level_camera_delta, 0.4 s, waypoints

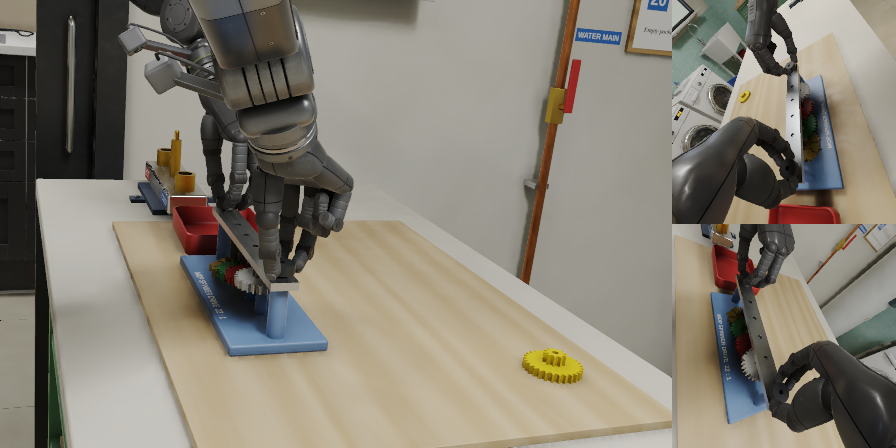R -25 256 746, 0 100 -1, 38 1 92, 17, tips 16 31 124, 24 63 125, 5 63 125, -10 42 57, -22 42 51. L -102 255 958, 0 100 0, -69 0 73, 18, tips 15 -30 124, 24 -63 125, 6 -64 126, -10 -41 57, -22 -41 51. Base. Camera 355, 3 28 96, 99 -10 0

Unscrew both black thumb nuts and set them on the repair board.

R502499499501452500485t500520493i498489496m500489495r501499501l500500500 L499501498500451501486t502484495i498507497m500509496r500498499l500499500 B500500500
